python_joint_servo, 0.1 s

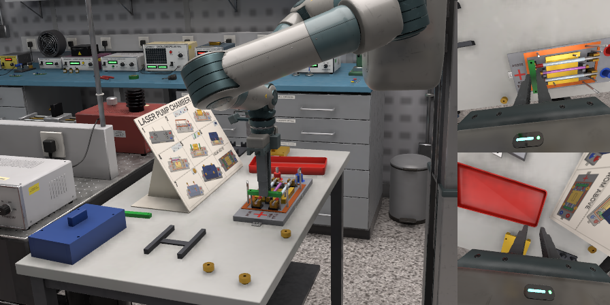R joints 79 62 -111 118 -111 65 -31, 466 -354 72, 0 0 -100, 100 5 0, 32. L joints 76 25 -113 126 -118 75 94, 394 78 69, 0 0 -100, -21 -98 0, 15. Torso joints 876. Base. Camera 223 1533 633, 17 -94 -29, -99 -16 -5
right.servo_j([1.371, 1.081, -1.945, 2.052, -1.936, 1.135, -0.549])
right.gripper.move(0.032)
left.servo_j([1.323, 0.444, -1.971, 2.192, -2.065, 1.308, 1.649])
left.gripper.move(0.015)
torso.move(0.876)
base.move(0.000, 0.000, 0.000)

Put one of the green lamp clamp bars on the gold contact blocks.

left.servo_j([1.310, 0.440, -1.975, 2.181, -2.077, 1.303, 1.646])
left.gripper.move(0.008)
